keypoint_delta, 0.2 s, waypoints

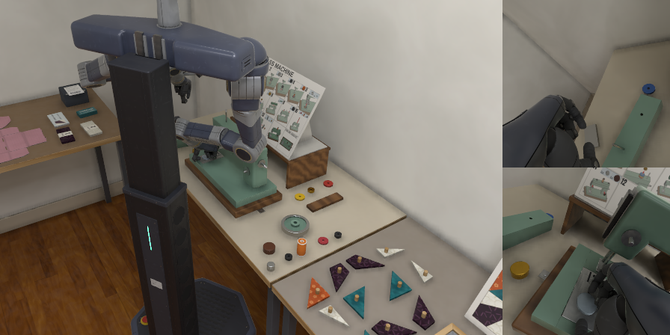R -180 1038 1614, -10 98 19, 84 -2 54, 26, tips 16 17 108, 17 73 107, 6 44 74, -10 40 66, -21 39 59. L -273 887 1835, 0 100 0, -13 0 -99, 12, tips 17 -28 106, 18 -66 108, 6 -44 74, -10 -40 66, -22 -39 59. Base. Camera 1879, 0 56 83, 100 -1 0

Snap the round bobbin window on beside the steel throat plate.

R510504506488498492502501500t500499499i498516500m500500500r500500500l500500500 L501501501501499504500499496t500500500i500500500m500500500r500500500l500500500 B500500500
